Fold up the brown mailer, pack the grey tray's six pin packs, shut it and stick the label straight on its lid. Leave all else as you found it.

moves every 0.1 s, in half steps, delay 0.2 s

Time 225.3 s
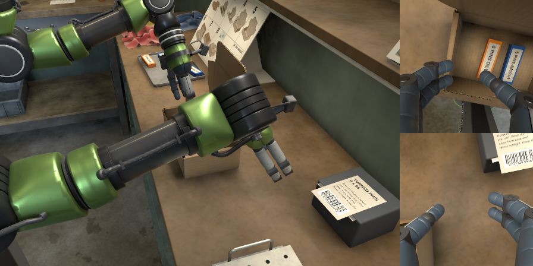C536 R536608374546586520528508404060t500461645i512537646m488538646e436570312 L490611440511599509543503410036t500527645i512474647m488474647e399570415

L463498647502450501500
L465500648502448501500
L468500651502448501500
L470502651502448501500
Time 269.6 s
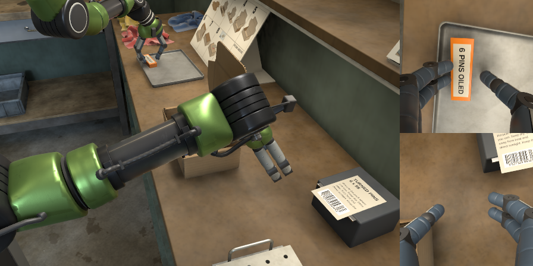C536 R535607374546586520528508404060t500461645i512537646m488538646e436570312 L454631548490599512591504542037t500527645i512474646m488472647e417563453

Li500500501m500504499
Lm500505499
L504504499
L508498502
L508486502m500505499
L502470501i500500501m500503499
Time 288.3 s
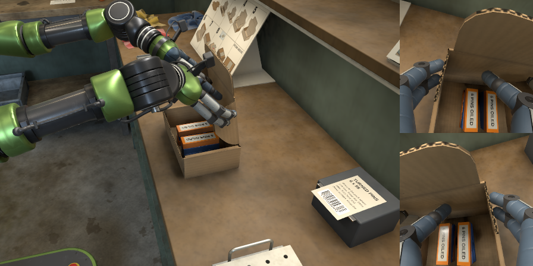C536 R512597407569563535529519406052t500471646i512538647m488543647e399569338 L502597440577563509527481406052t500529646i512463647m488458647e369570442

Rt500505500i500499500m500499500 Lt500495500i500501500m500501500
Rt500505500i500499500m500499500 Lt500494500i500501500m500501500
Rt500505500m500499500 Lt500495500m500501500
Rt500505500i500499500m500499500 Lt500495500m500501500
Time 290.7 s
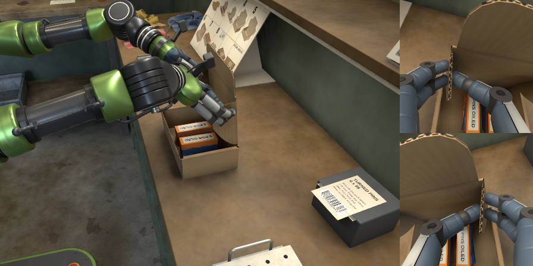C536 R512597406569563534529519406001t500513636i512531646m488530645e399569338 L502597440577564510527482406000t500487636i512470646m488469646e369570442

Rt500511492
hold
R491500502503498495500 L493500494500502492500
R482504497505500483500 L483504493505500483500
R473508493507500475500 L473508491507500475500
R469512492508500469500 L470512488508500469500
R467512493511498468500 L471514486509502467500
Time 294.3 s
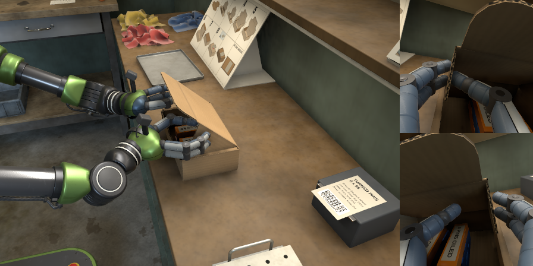C536 R498609402591494540541513410047t500481644i512544646m488547646e387570333 L488609436598494516516487402000t500486636i512473646m488469646e357570440

Ri500492500m500492500
Ri500493500m500492500
Ri500493500m500492500
Ri500493500m500492500 Lt500486488i500521493m500521494
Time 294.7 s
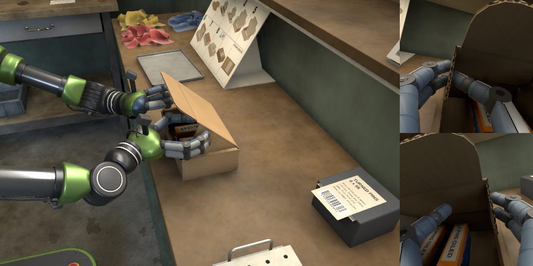C536 R498609402591494540541513410053t500471645i512539646m488543646e387570333 L488609436598494517516487402000t500487636i512473646m488469646e357570440

R498498501i500493500m500493500
Ri500493500m500493500
Ri500493500
hold
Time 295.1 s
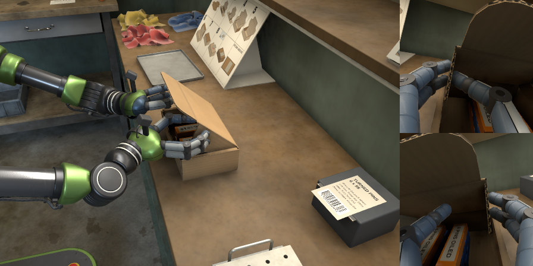C536 R498609402591494540541513409050t500471645i512536647m488538647e387570333 L488609436598494517516487402000t500486636i512473646m488469646e357570440

Ri500493500
Rm500496500
Ri500493499
hold
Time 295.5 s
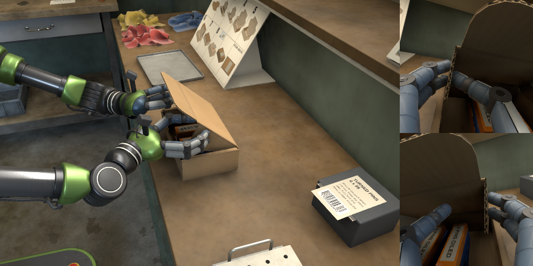C536 R498609401591494540540513409048t500471645i512535647m488536647e387570333 L488609436598494517516487402000t500486636i512473646m488469646e357570440

Ri500493499
hold
Ri500493498m500498499
Ri500492498
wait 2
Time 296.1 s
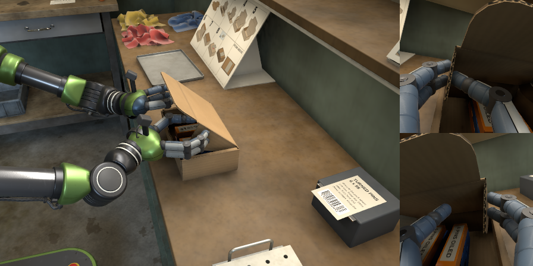C536 R498609401591494540540513409048t500471645i512535647m488536647e387570333 L488609436598494517516487402000t500486636i512473646m488469646e357570440

Rm500499500
hold
Ri500492499
Rm500499500
hold
Ri500491499
Rm500499500
Rm500500499
Rm500501500
Lt500485487
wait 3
Ri500490498
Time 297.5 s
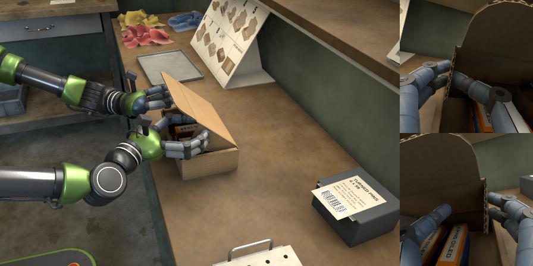C536 R498609401591494540540513409048t500471645i512535647m488537646e387570333 L488609436598494517516487402000t500486636i512473646m488469646e357570440

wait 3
Rm500499500
Ri500490498m500496500
Ri500489499m500495500
hold
Rm500496500
Rm500496500
Rm500496500
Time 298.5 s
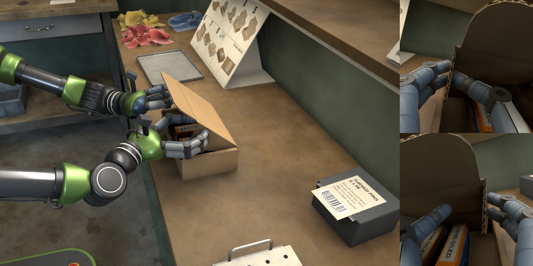C536 R498609401592494540540513409047t500471645i512534647m488535647e387570333 L488609436598494517516487402000t500486636i512473646m488469646e357570440

hold
hold
Ri500491498m500496499
R490496497
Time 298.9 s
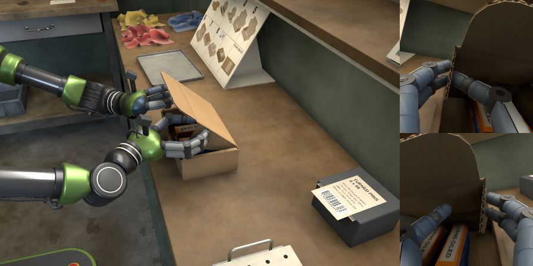C536 R498609401592494540540513409046t500471645i512533647m488533647e387570333 L488609436598494517516487402000t500486636i512473646m488469646e357570440

R465496476
R440492453498498501500
R431484434495498511500
R439472428490496522500i500496499m500498500
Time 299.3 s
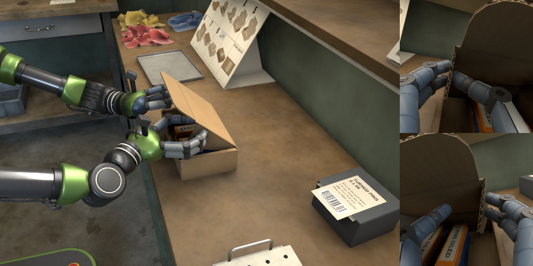C536 R497609400591494540540513409044t500470645i512532646m488532646e385570333 L488609436598494517516487402000t500486636i512473646m488469646e356570440

R461464430487494534500i500503501
R480458437485494541500
R493456442482494545500i500503501 L498500499
R497456449481494547500i500501501 Lt500485486i500520494m500520495
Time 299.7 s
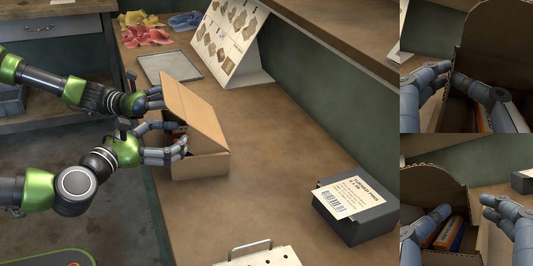C536 R488606390590505542541513410040t500470645i512526645m488530646e370568328 L488609436598494516515487402000t500486635i512474646m488470646e357570440

R498452460481496549500
R500450475483496549500
R502442499483496549500
R507438519485496550500
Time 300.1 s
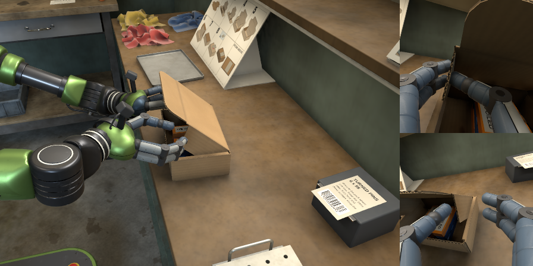C536 R487600382584530544542515410042t500470645i512529647m488530646e364567330 L488609436598494516515487402000t500486635i512474646m488470646e357570440

R508432531485496550500
R510430540485496550500
R510430542485496550500
R509432546487496550500
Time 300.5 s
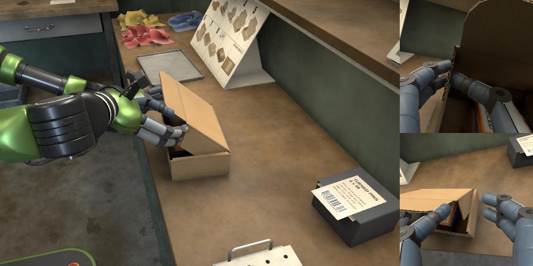C536 R488591384572555542540517410042t500470645i512529647m488530646e370568331 L488609436598494516515487402000t500486635i512474646m488470646e357570440

R507442558487496550500
R508454572487494550500
R506478595487494548500
R505498613490494547500
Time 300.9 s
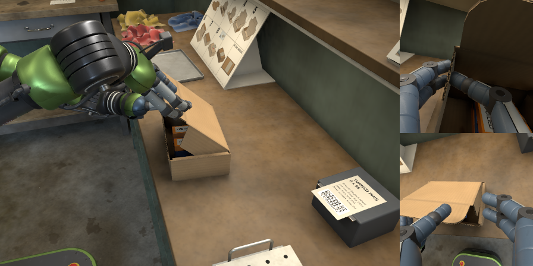C536 R489581391553575539537521409042t500470645i512529647m488530646e386570333 L488609436598494516516487402000t500486635i512474646m488470646e357570440

R503514627491496543500
R502518623492496539500
R499514589495496528500
hold
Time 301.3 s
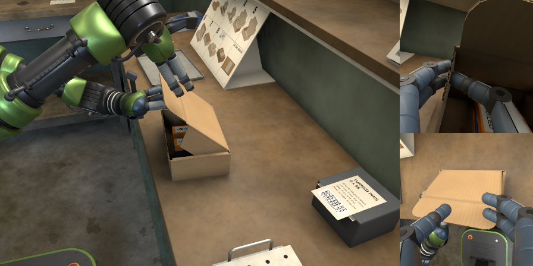C536 R490580407531589535534524409042t500470645i512529647m488530646e405568341 L488609436598494516516487402000t500486635i512474646m488470646e357570440

hold
hold
hold
hold
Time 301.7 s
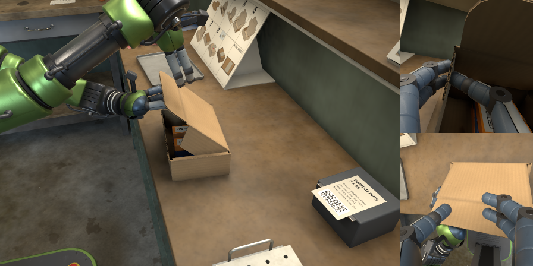C536 R490582418519593532532525409042t500470645i512529647m488530646e413565347 L488609436598494516515487402000t500486635i512474646m488470646e357570440

R483512495500512500500t500504501i500495500m500496501
R465524491501520498500t500511501i500488500m500489501
R452534487503522488500t500512500i500488500m500488500
R448538486507518475500t500511500i500489500m500487500
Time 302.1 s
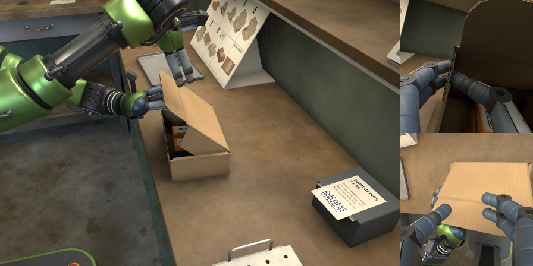C536 R490582418519593533531526409040t500471645i512528647m488529646e412566347 L488609436598494516515487402000t500486635i512474646m488470646e357570440

R451540489508510463500t500508497i500494498m500493498
R459540491508504455500t500503500i500497500m500497500
R467544493509502451500t500507497i500494498m500495498
R472546495509500451500t500514494i500488496m500490497
